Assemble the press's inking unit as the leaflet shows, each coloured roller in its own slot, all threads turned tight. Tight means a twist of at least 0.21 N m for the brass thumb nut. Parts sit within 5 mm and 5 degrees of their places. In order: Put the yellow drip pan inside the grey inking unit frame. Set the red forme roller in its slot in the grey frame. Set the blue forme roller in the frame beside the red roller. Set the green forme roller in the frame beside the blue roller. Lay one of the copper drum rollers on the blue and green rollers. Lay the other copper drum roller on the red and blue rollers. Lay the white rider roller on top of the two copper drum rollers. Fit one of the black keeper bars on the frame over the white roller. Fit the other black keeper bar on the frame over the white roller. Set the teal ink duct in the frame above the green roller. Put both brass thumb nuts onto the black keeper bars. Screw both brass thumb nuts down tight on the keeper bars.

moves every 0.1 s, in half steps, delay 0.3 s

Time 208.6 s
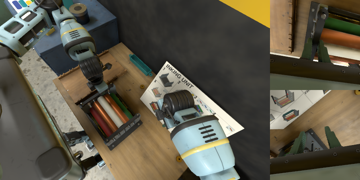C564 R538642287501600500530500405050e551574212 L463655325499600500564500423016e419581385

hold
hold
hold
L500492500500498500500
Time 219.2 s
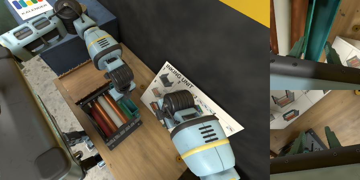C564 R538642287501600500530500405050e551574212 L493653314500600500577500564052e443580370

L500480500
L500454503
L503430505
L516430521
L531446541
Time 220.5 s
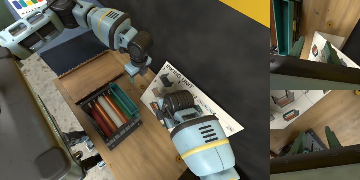C564 R539642287501600500530500405050e550574212 L511635338499600500576501564052e442573370

L511612515e513562490
L509612511e510562488
L508610509e511562483
L508606509e512560479
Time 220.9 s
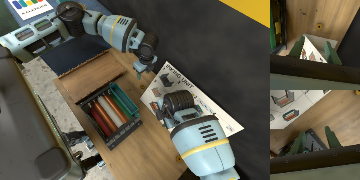C564 R538643287501600500530500405050e551574212 L519650348499600500577501564052e446583368

L508580509e509546479
L503554505
L502526504
hold
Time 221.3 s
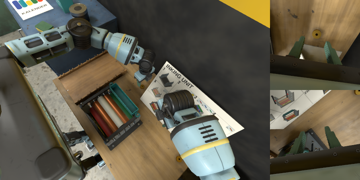C564 R538642287501600500530500405050e551574212 L521674350499600500577501564052e448596364

hold
R510506498 L500506500
R522514495 L500512500
R540526489 L500522497
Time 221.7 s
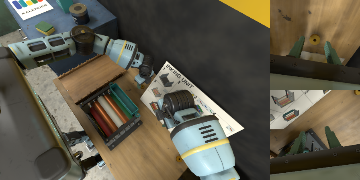C564 R538642287501600500530500405050e551574212 L521681351499600500577500564052e449601362

R557534485 L501526498
R562538484 L501524498
R560536485499500502500 L503516500500500500460
R544528487 L502508501500500500460
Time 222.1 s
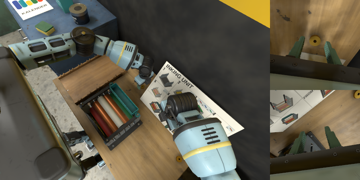C564 R543645286501600500530500405050e551576210 L521684350499600500577500564052e449602361

R529518493 L500502500498500499460
R514508496 L500500500498500499464
hold
R500500500
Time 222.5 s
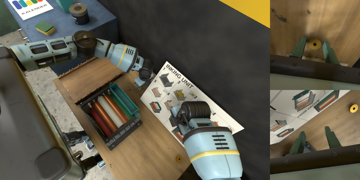C564 R556653283499600500530500405050e551580208 L522688350499600500577501564037e450605359

L498498499
L497490497502498501500
L497478497502492501500
L491466492500480500500
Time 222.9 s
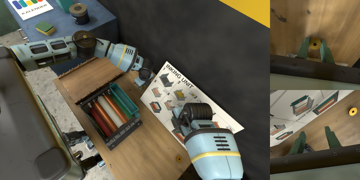C564 R557654282500600500530500405050e551581208 L522688350500600499577501564029e450605359

L483458489498468499500e485468527
L477456486500458500500e484464528
L477456484499454502500e484468526
L474458481499452502500e484472523
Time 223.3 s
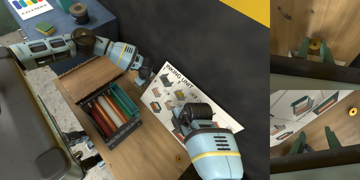C564 R557654283500600500530500405050e551581208 L521684349500600500572500570028e449602362

L476454482500450500500e482470521
L476456482500452500500e485470518
L474458481499452502500
L476456482499450502500
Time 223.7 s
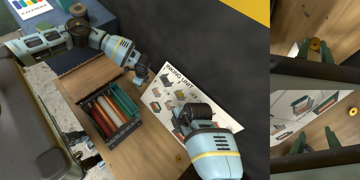C564 R557654283500600500530500405050e551581208 L515674346500600500544500590028e445595368

L476456482500452500500
L476458482500452500500
L477456481500452500500
L476456482499452502500e488468508
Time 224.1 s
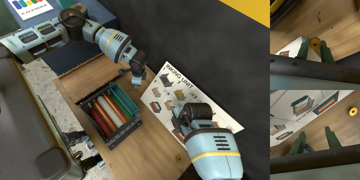C564 R557654283500600500530500405050e551581208 L509663341500600500504500600028e440587372

L476458482499452502500e488466508
L476458482500450500500
L474458481500450500500
L476454482500452500500
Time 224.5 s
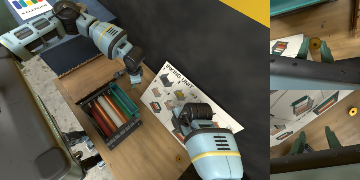C564 R557654283500600500530500405050e551581208 L505655338500600500472500596028e438583374

L474458481499452502500
L473466480499452502500
L470474477500452500500e489474504
L465486473500452500500e489478504
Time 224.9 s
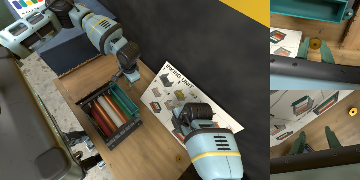C564 R557654283500600500530500405050e551581208 L499645334500600500439500579028e435577376

L459494471499450502500e489486504
L458498470499450502500e488488505
L458500470500452500500
L459502471500454500500
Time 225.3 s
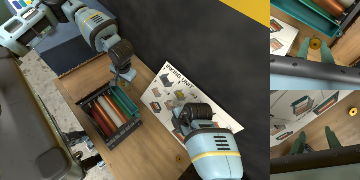C564 R557654283500600500530500405050e551581208 L492639329500600500414500552028e433572377

L463500472499456502500
L471500478499466502500
L482500487500480500500
L491500495500490500500
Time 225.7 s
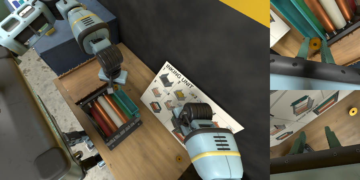C564 R557654283500600500530500405050e551581208 L483639322500600500402500517028e430569378

hold
hold
B499500500
B492504500
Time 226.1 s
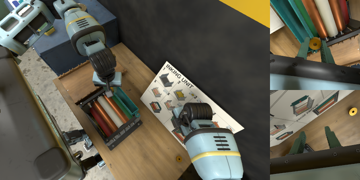C564 R557654283500600500530500405050e551581208 L479639319500600499400500500028e430569378

B479511500
L494498498 B465517501
B456521501
B452523501
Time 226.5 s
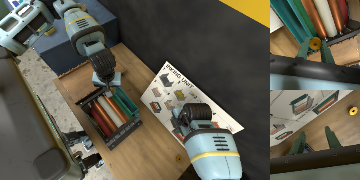C564 R556655282499600500530500405050e550581208 L477640319499600499400499499028e429569377

B456522501
B465517501
B479510501
hold
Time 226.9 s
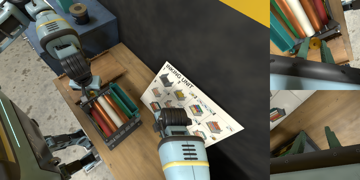C564 R534654277500600500530500405050e531581203 L455639313500600499400500499028e409569373

hold
hold
hold
hold
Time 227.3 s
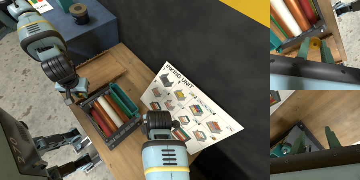C564 R525653275500600500531500405050e519581201 L446639311500600499400500499028e397569370

hold
hold
hold
hold
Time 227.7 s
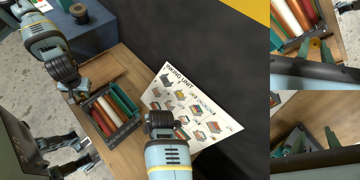C564 R526654275500600500531500405050e520581201 L447639311500600499400500499028e398569370

hold
R511506491 L497510500
R528518479 L496520499
R551532462 L496524499
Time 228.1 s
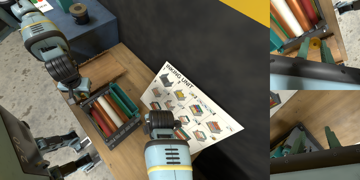C564 R526654275500600500531500405050e520581201 L447639311499600499400499499028e398569370

R567540449 L497520500
R574546440 L498512499
R578548438
R583550436
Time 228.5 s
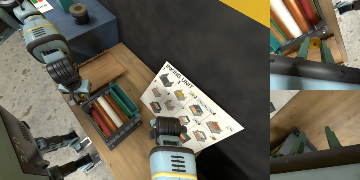C564 R534659269500600500531500405050e520583198 L446643311499600499400499499028e398571370

R583550436e498518490
R577548440
R570542444
R552532457
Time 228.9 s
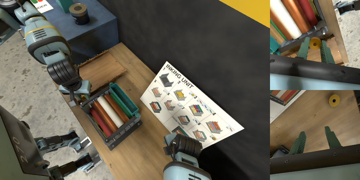C564 R552670256499600500531501405050e519588191 L446644311500600499400500499028e399572370

R535520474
R516510490
hold
R500498500
